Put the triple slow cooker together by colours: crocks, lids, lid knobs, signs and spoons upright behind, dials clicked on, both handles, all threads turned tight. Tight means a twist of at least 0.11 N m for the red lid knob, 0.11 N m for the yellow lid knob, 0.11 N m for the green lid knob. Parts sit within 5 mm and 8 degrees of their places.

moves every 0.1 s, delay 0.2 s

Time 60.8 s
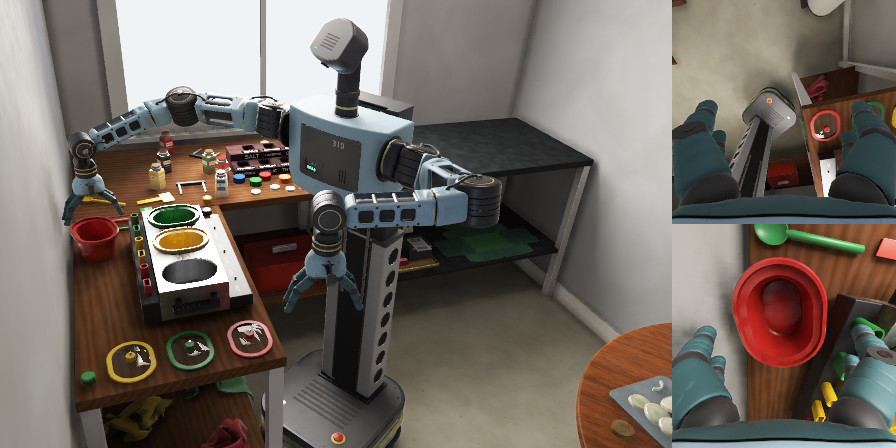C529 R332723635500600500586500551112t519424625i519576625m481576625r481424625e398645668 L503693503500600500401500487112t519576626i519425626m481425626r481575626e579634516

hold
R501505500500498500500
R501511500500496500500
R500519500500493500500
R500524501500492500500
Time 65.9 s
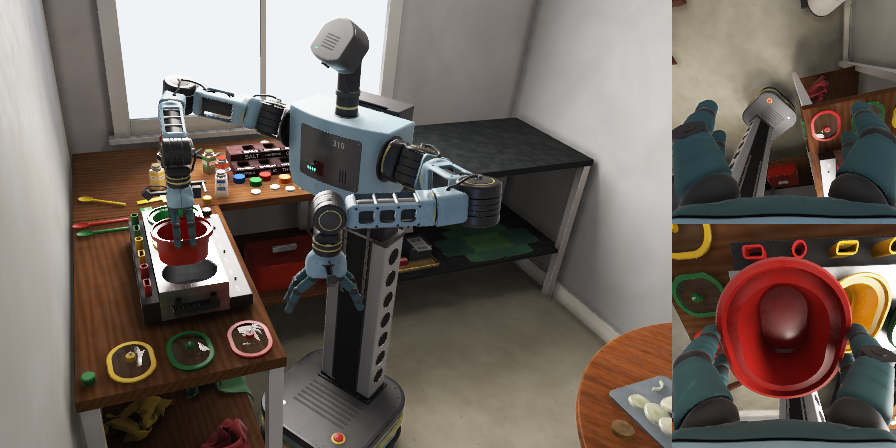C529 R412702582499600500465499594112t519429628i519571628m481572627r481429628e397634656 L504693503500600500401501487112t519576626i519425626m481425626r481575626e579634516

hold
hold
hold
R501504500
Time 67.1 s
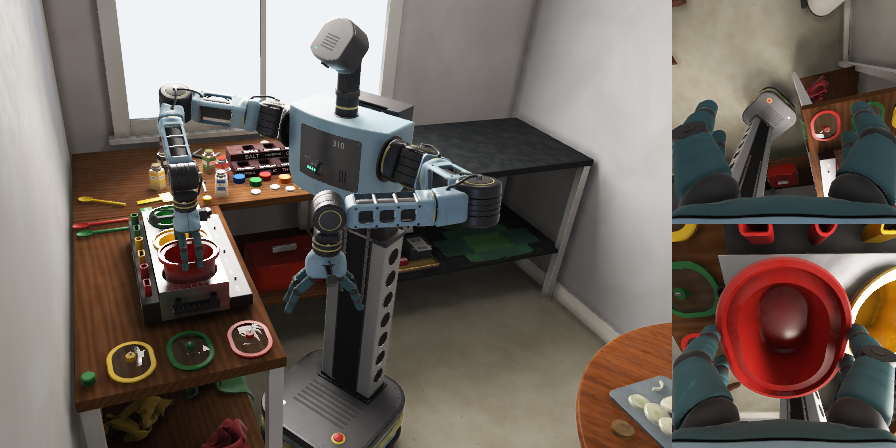C529 R414719581500600500464500593112t519429628i519571628m481572627r481429628e396639651 L503693503500600500401500487112t519576626i519425626m481425626r481575626e579634516

R501519501e500505492
R501514501e500503493
R501511501e500502493
hold
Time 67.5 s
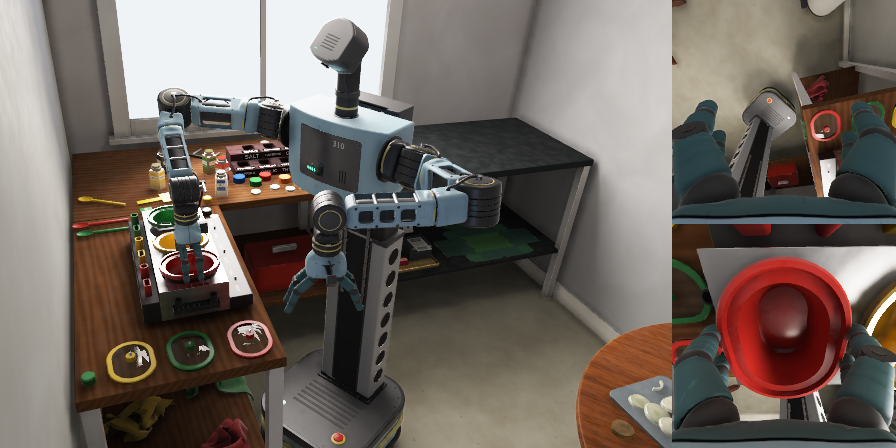C529 R414727581500600500464500593112t519429628i519571628m481572627r481429628e396641649 L503693503500600500401501487112t519576626i519425626m481425626r481575626e579634516

R501502501
hold
hold
hold
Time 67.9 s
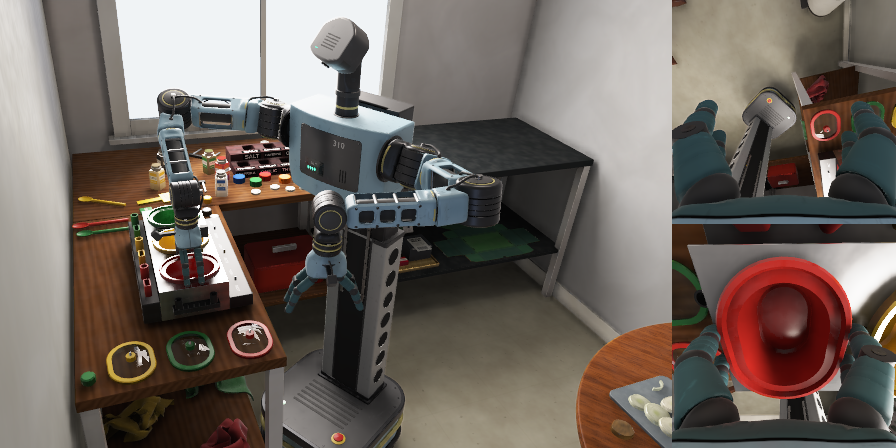C529 R414728581500600500464500593112t519429628i519572628m481572627r481429628e396641649 L504693503500600500401500487112t519576626i519425626m481425626r481575626e579634516

R501501502t499508503i500488504m500487504r500511504
Rt500501500i500501500m500501500r500501500
R500500502t500499499i500501499m500501499r500499499
hold
R500498501
hold
Rt500499500r500499500
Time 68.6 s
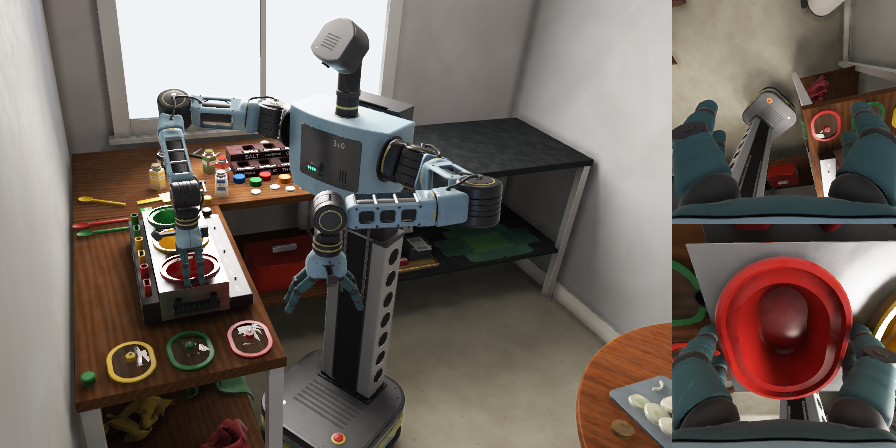C529 R414728581500600500464500593112t519427626i519574626m481574626r481426626e396641649 L504693503500600500401500487112t519576626i519425626m481425626r481575626e579634516

Rt500505502i500490504m500491504r500509504
R501498501t500512505i500480507m500481507r500519507
Rt500515505i500477507m500478507r500523507
Rt500511504i500482506m500483506r500518506
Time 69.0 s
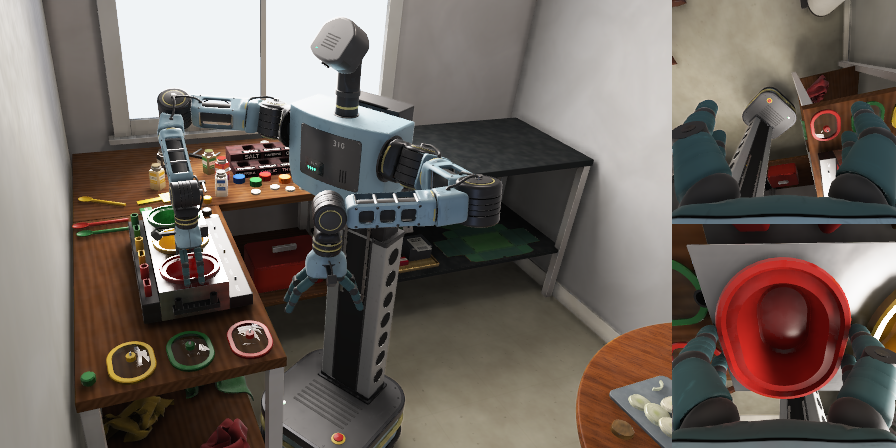C529 R414728581500600500464500593112t519428627i519571627m481571627r481428627e396641649 L504693503500600500401500487112t519576626i519425626m481425626r481575626e579634516

Rt500507503i500488505m500488505r500513505
Rt500505503i500490504m500491504r500509504
Rt500504502i500492503m500493503r500508503
Rt500502501i500496502m500497501r500504502
Rt500501500i500499501m500499500r500502501
Rt499500500i500501500m500501499r500501500
Rr500501500
Rt500499500i500501499m500502499r500499500
Rr500499500
Ri500502499
Rt500501501i500499501m500499501r500501501
hold
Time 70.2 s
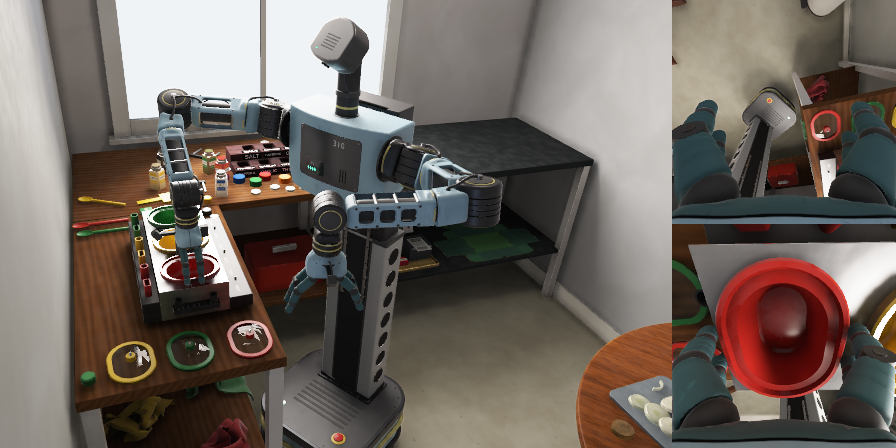C529 R414728581500600500464500593112t519426626i519573627m481574626r481425626e396641649 L504693503500600500401500487112t519576626i519425626m481425626r481575626e579634516

R500500501t500502501
Ri500498501m500499501r500502501
Rt500502501
hold
R499500502
hold
R499501502
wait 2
R500493501
R500485501
R500474501
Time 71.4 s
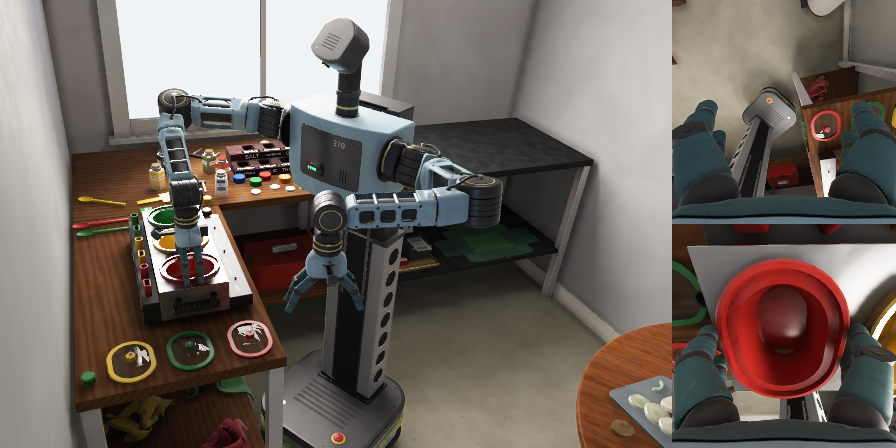C529 R414728581500600500464500593112t519426627i519572628m481573627r481426626e396641649 L504693503500600500401500487112t519576626i519425626m481425626r481575626e579634516

R501467501t500499499i500502499m500501499r500500499
R501468501t500498498i500504498m500502498r500498499
R501475501
R501485501m500502499
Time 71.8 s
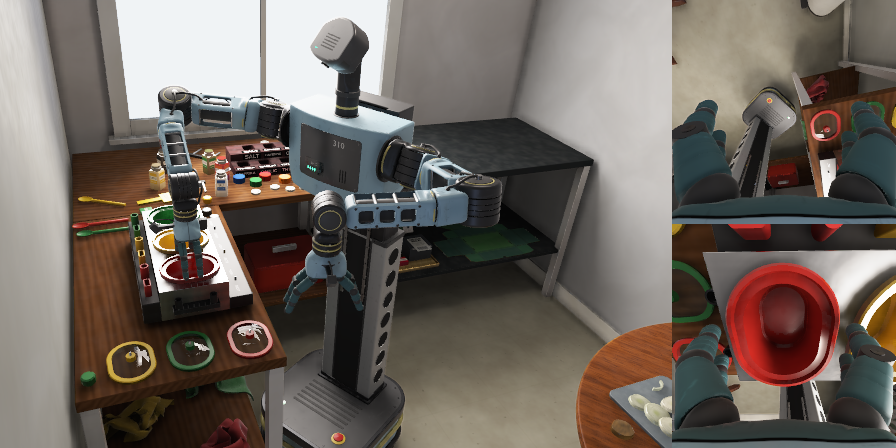C529 R414720581500600499464500593112t519427627i519572628m481573627r481427627e396639652 L504693503500600500401500487112t519576626i519425626m481425626r481575626e579634516

Rt500499500i500501499
hold
hold
hold
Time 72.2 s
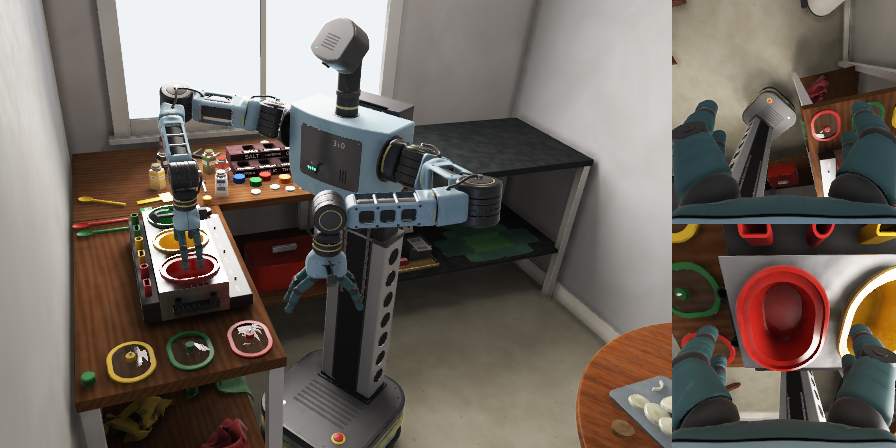C529 R414715582500600500464500593112t519425626i519575626m481575626r481425626e396638653 L504693503500600500401500487112t519576626i519425626m481425626r481575626e579634516

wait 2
R506499496t500507504i500494504m500494504r500507504
R511499491t500513505i500488505m500488505r500513505
R521499484t500513505i500488505m500488505r500513505
R529500478t500511502i500488503m500488503r500511503e502494466
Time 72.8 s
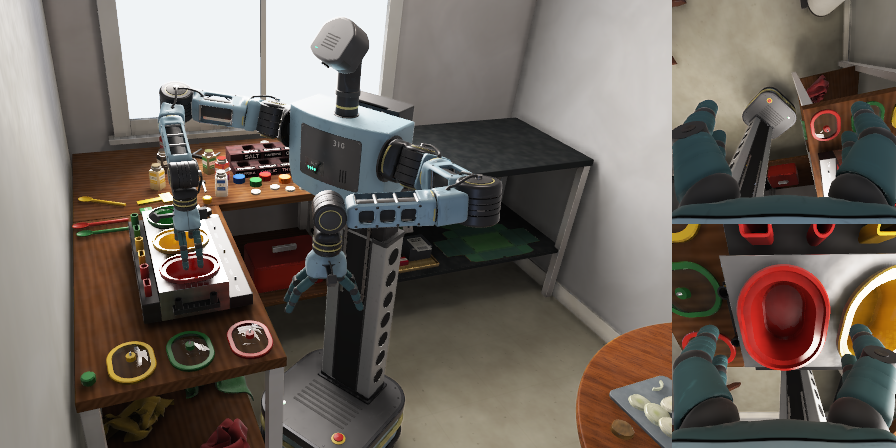C529 R415715581500600500464500593112t519430629i519571628m481571628r481429628e396637651 L504693503500600500401500487112t519576626i519425626m481425626r481575626e579634516

R538500470t500513500i500487501m500488501r500514501
R544500465t500512499i500487500m500487500r500513500
R549499461500499499500t500511500i500488500m500488500r500511500
R552499459t500512500i500489500m500488500r500511500
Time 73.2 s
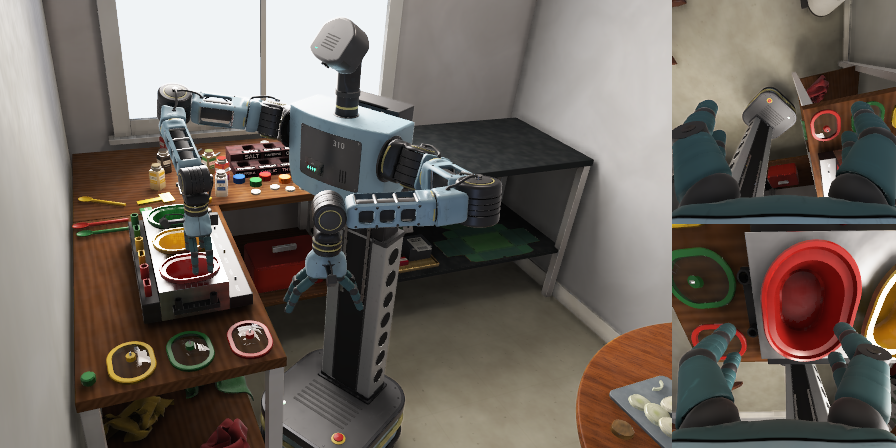C529 R424715574499600500464500593097t519444631i519558631m481558631r481443631e397636643 L504693503500600500401501487112t519576626i519425626m481425626r481575626e579634516

R553499458t500513500i500488500m500488500r500511500
R553500458t500512500i500488500m500488500r500511500e524501443
R553502459t500512500i500488500m500488500r500511500
R551506460t500512500i500488500m500488500r500511500
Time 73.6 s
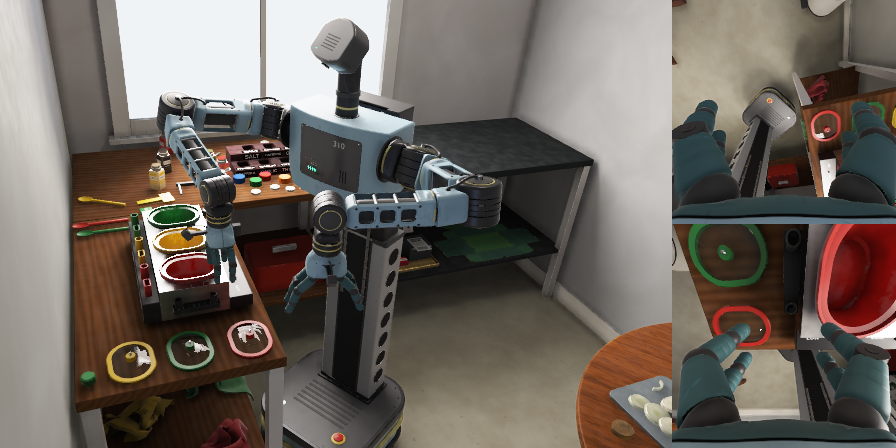C529 R443715559500600501464499593065t519461631i519543631m481543631r481457631e404636620 L504693503500600500401501487112t519576626i519425626m481425626r481575626e579634516

R546515465499499500500t500505500i500488500m500488500r500512500
R538525471t500505500i500495500m500495500r500510500
R527531479i500495500m500495500r500505500
R517533487i500496499m500497499r500503499
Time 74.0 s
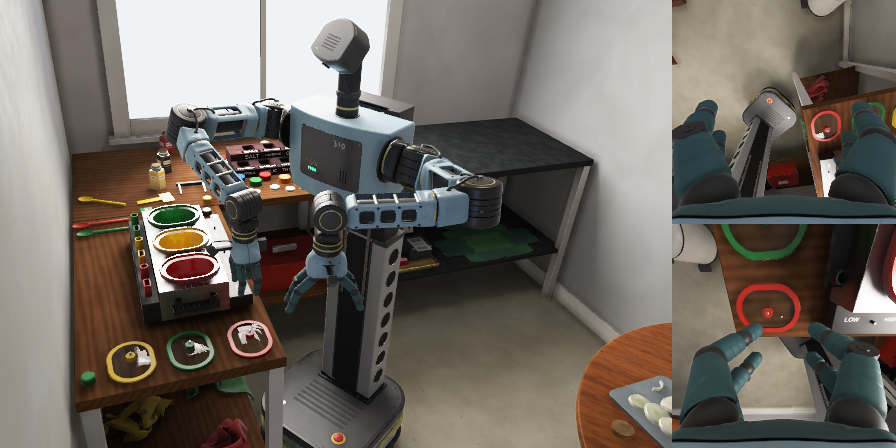C529 R459719548500600501463499593044t519470631i519530631m481531631r481469631e415639605 L504693503500600500401500487112t519576626i519425626m481425626r481575626e579634516

R508529494t500509498i500485497m500485497r500513497
R503522499t500504499i500494499m500494499r500507499
R501513501t500499500i500501500m500500501r500499500
R500506501i500506501r500495501
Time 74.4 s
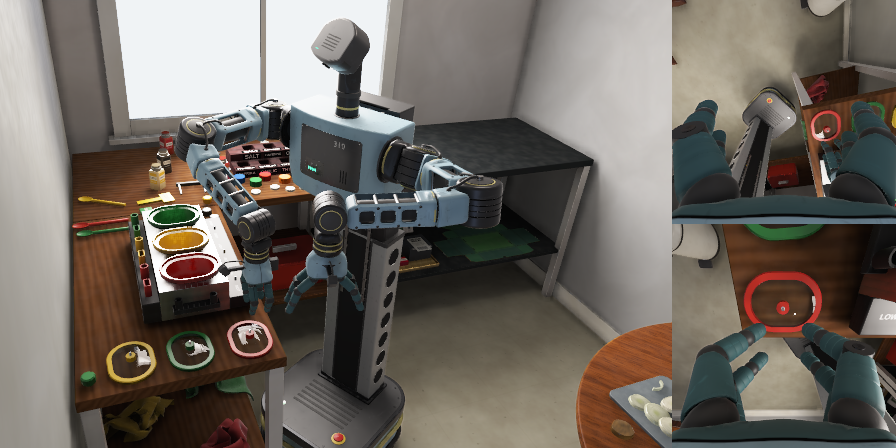C529 R463729544500600501463499593028t519477630i519521630m481522630r481478630e419645600 L504693503500600500401500487112t519576626i519425626m481425626r481575626e579634516

R500502501i500505501
hold
Rm500501500
hold
